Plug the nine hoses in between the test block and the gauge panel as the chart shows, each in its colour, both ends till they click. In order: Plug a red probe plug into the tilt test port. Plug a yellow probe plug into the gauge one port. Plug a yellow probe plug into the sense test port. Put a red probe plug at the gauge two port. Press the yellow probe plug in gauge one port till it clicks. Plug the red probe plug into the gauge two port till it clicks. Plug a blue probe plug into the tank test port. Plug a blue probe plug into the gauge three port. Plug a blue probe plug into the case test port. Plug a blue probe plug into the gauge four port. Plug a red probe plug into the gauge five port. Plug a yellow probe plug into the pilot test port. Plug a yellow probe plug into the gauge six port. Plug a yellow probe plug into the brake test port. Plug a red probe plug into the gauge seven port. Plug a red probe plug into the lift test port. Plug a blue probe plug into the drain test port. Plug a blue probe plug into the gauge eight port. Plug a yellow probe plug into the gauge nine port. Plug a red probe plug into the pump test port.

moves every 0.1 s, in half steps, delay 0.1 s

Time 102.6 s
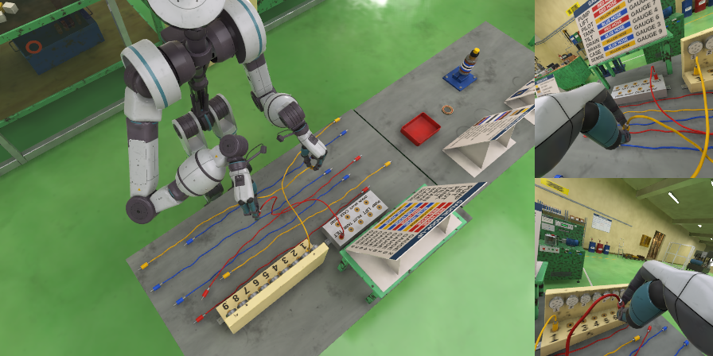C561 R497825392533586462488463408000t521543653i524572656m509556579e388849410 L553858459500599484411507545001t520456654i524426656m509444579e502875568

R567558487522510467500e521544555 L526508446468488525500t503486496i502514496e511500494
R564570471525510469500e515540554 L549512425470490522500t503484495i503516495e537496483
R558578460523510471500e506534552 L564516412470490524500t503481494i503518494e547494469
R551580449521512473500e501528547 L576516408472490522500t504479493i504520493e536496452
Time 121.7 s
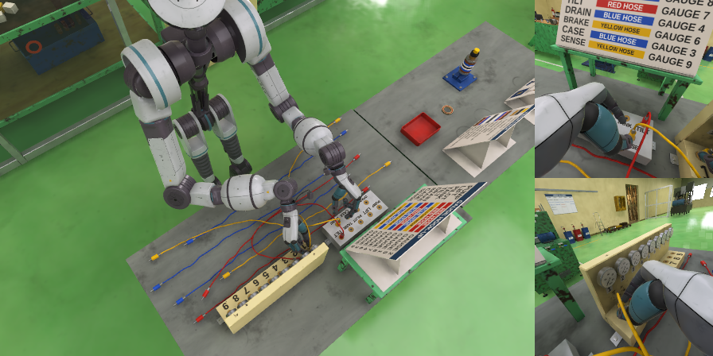C561 R544874376555577468455496411000t522547654i523580655m508554593e416863432 L582870411476580445406495533014t521466653i523418654m509446593e524870547

Rt500510496i501489497m500500496
Rt501511496i502488497
Ri502488497
Rm500500496
Rt501511496m500500496
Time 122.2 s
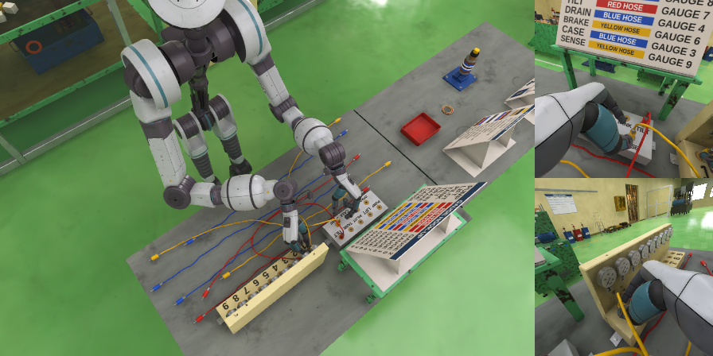C561 R544874376555577468455496411000t521549653i524578654m508554589e416863432 L582870411476580445406495533014t521466653i523418654m509446593e524870547

Rt501512496i501488497m500500496
Rm500500496
R502498498506506499500t502515494i502484495m500500496
R503500495516516499500t502517494i503483495m500500496
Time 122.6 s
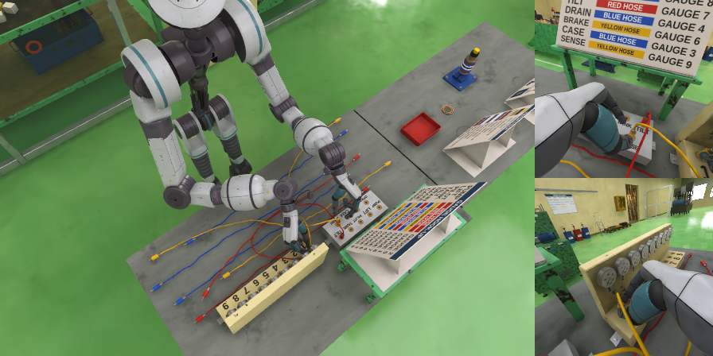C561 R544874376555577468455496411000t521549653i523577655m508554585e416863432 L582870411476580445406495533014t521466653i523418654m509446593e524870547

R505500495524526497500i503483494m500500496e554498516
R505500495528530499500t502519493i503481494m500501497
R505502493528530499500t504522491i504478492
R504504491528530499500t505525490i504476491m500501499
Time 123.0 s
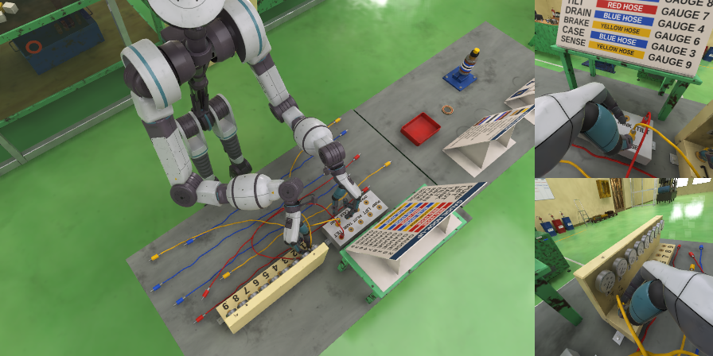C561 R545874375553580471442509419000t520549653i524576654m509555580e424863435 L582870411476580445406495533014t521466653i523418654m509446593e524870547

R505506493522524500500t506528488i505474489
R503510493513514502500i504473489
R503512495t507528488
hold
